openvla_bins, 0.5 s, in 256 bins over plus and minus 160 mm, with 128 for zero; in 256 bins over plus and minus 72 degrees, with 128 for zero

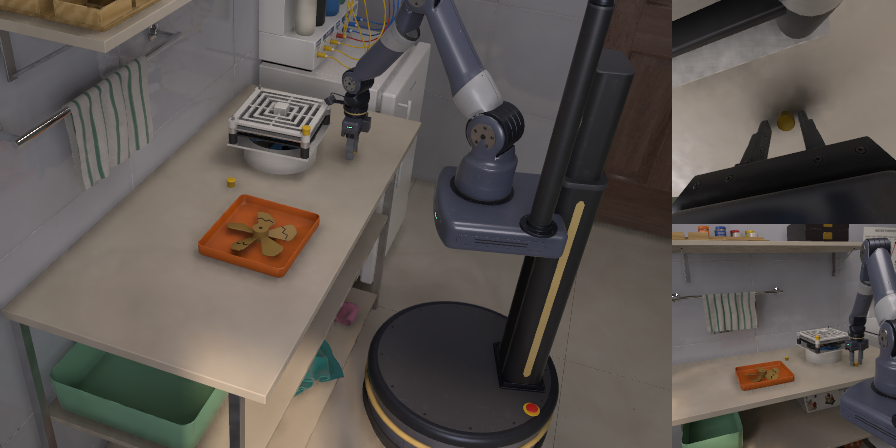R 46 -208 2124, -6 81 58, 27 -54 80, 40. Base. Camera 1087, 7 -81 -58

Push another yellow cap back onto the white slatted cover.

128 128 128 128 129 128 1 128 128 128
